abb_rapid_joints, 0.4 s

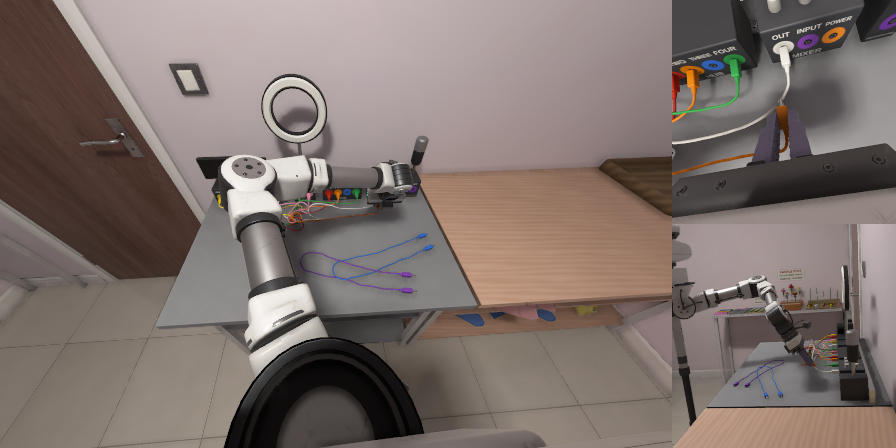R joints -25 101 104 102 115 68 -85, 818 -211 876, 53 0 -85, -1 -100 0, 12. Torso joints 621. Base. Camera 249 -8 1411, 67 -6 -74, -9 -100 0
MoveAbsJ [-24.6,100.9,104.3,102.2,115.1,68.3,-85.2], vmax, fine, tool0;
g_MoveTo 11.7;
Set_torso [621.2];
Set_base [0.0,0.0,0.0];

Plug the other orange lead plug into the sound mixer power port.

MoveAbsJ [-23.2,100.2,104.2,100.1,114.9,67.5,-83.8], vmax, fine, tool0;
g_MoveTo 0.0;
Set_base [0.2,0.1,0.0];
